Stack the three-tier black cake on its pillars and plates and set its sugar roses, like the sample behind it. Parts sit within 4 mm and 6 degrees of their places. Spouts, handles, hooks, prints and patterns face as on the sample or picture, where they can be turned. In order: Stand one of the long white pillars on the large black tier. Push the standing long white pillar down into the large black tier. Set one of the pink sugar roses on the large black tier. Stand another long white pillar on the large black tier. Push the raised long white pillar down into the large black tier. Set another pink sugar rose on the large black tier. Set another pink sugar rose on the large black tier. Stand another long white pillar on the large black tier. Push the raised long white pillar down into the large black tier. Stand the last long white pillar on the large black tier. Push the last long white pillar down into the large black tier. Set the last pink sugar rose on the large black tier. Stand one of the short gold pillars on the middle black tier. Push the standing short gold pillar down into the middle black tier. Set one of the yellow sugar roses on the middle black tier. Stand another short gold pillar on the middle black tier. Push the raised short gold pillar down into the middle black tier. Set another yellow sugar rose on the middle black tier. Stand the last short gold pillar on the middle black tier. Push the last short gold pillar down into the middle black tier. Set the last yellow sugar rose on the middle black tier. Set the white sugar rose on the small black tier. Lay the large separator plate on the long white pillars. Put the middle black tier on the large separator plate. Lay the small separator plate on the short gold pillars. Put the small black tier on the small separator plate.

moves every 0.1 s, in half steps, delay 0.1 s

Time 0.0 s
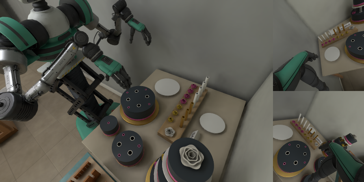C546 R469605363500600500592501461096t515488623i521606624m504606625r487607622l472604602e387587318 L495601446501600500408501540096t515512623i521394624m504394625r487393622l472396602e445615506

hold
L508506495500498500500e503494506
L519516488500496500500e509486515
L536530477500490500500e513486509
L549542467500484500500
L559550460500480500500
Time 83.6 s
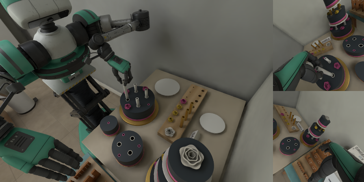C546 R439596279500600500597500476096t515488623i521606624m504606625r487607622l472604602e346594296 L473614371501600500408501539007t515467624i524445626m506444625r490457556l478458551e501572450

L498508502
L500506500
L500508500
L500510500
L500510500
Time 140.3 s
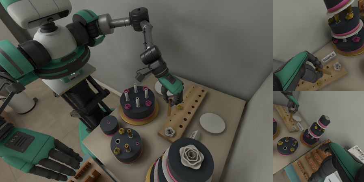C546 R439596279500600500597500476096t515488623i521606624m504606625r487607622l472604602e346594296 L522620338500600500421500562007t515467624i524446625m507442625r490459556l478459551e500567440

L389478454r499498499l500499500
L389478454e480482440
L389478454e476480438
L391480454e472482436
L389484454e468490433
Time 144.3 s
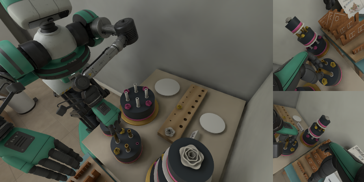C546 R439595279500600500597500476096t515488623i521606624m504606625r487607622l472604602e346594296 L462625314501600501422500562016t515470624i524441626m506438625r490457556l478458551e483566404

L521490486498498502500t500499500r500500504l500501503
L515498491r500500503l501502504e500496502
L508500495498500500500r500500502l501502503
L500498500r500500502l501501503
Lr500500502
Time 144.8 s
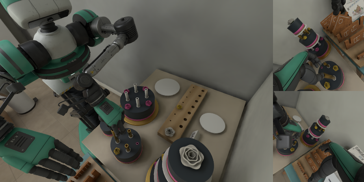C546 R439595279500600500597500476096t515488623i521606624m504606625r487607622l472604602e346594296 L466622311500600500421500561024t515473624i524433626m506434625r490459563l478461557e483565404

Lr500500502
Ll500500501
Lr500501501
hold
L500500500
L502510500
L502522500
L500530500
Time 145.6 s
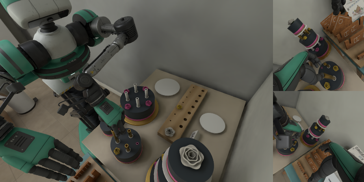C546 R439595279500600500597500476096t515488623i521606624m504606625r487607622l472604602e346594296 L466623311500600500421500561024t515473624i524433626m506434625r490460566l478461559e483565404

L498536502
L498550502
L498558502t499502501
L500560502
L500558502t499503501e498520496
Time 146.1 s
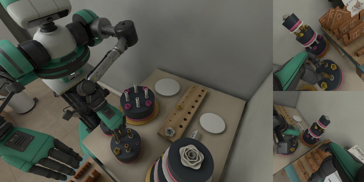C546 R439595280500600500597500476096t515488623i521606624m504606625r487607622l472604602e346594296 L465631311500600500421500561022t516471624i524433626m506434625r490460566l478461559e483570404

L502550502t498503500
L502538502
L502526502t498502500
hold
hold
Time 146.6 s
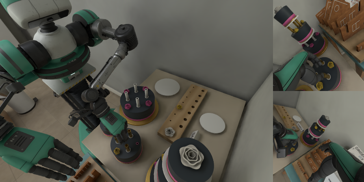C546 R439595279500600500597500476096t515488623i521606624m504606625r487607622l472604602e346594296 L465639311500600500421500561024t515473624i524433626m506434625r490460566l478461559e482573403

hold
L502500502t499505501i500497500m500497500
L502486504502502498500t499512501i500492500m500491500
L509470505500504498500t500513500
L519460512500508500500t501506500
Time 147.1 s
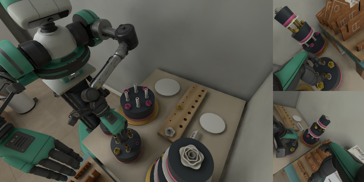C546 R439596279500600500597500476096t515488623i521606624m504606625r487607622l472604602e346594296 L466638312500600501422500562036t514480625i524428626m506428625r490460566l478461559e483573403

L541472528500510500500t501500500
L562490542500512500500e542486560
L581510553500514500500t500498500e547494574
L590520558500516500500e546502584
L594526562500518500500e542510588
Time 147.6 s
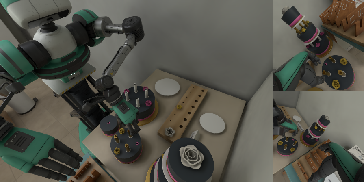C546 R439596279500600500597500476096t515488623i521606624m504606625r487607622l472604602e346594296 L480635321500600500428500570042t515482625i524425626m506425625r490460566l478461559e491569415

L594526562500518500500e534508585
L592528562500518500500e528510584
L592526562500520500500e522510580
L594524562500520500500e515510577
L594524562500518500500e510510569
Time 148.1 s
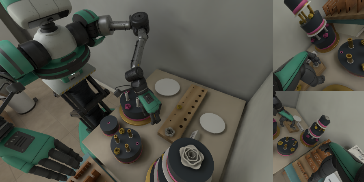C546 R439596279500600500597500476096t515488623i521606624m504606625r487607622l472604602e346594296 L503641336500600500441500581042t515482625i524425626m506425625r490460566l478461559e499572436

L594524562500518500500e506510564
L592528562500518500500e503512556
L594524560500518500500e500510548
L592526560500516500500e500514538
L590524558500514500500e499518530
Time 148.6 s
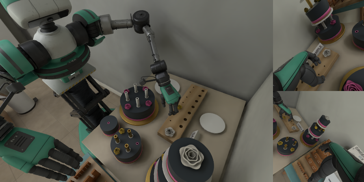C546 R439596279500600500597500476096t515488623i521606624m504606625r487607622l472604602e346594296 L527648351500600500455500589042t515482625i524425626m506425626r490460566l478461559e501575452

L583522555500512498500e498520522
L566516544500510498500e499518512
L543512530
L522506516500504500500
hold
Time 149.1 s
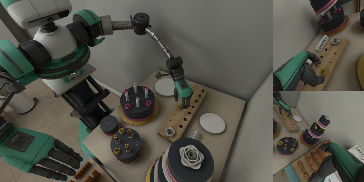C546 R439595279500600500597500476096t515488623i521606624m504606625r487607622l472604602e346594296 L544653362500600500462500593042t515482625i524425626m506425626r490460566l478461559e501579457

hold
hold
hold
L500516498t500494500i500506500m500505500
L500532498500500498500
L500540498t500494500i500507500m500505500
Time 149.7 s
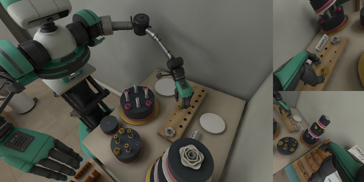C546 R439595279500600500597500476096t515488623i521606624m504606625r487607622l472604602e346594296 L544654362500600500463500593037t515479625i524428626m506427626r490460566l478461559e501580456

L500532498t500494500i500507500m500505500
L500520500t500495500i500507500m500505500
Lt500494500i500507500m500505500
Lt500499500i500502500m500506500
Lm500505500
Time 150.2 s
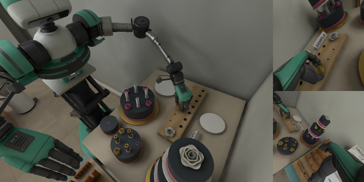C546 R439595279500600500597500476096t515488623i521606624m504606625r487607622l472604602e346594296 L545660361500600500463500593023t515474625i524436626m506435626r490460566l478461559e500583455

Lt500496499i500504499m500501500
L500496500t501490498i499506499m500501499
L500480500t501486497i499508498m500503498r500500497l501499498
L500460498t502486497m500505498
L495444494500502500500i499508497m500505498r500500497l501499497
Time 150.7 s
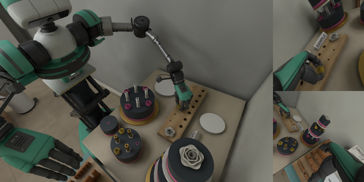C546 R439596279500600500597500476096t515488623i521606624m504606625r487607622l472604602e346594296 L545658361501600500463500593021t514473625i524437626m506436626r490460565l479461558e500583455

L487442489500506500500r500500497e502472504
L467448473500510500500l501500498
L448460455500514502500r500500497l500500498
L430474438500516502500
L421482429500518500500r500499497l500500498
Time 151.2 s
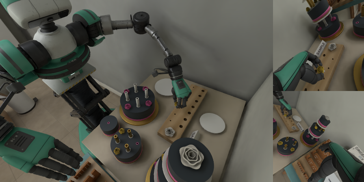C546 R439595279500600500597500476096t515488623i521606624m504606625r487607622l472604602e346594296 L537646355500600500470500595020t514473625i525438626m506437625r490460560l479460555e501577455

L417488425500520500500e500490452
L417488427500522500500r500499497l500499498e499490446
L415488428500522500500e497494442
L415490428500522500500e493500442
L417488427500520500500r500499499l500499499e490500437
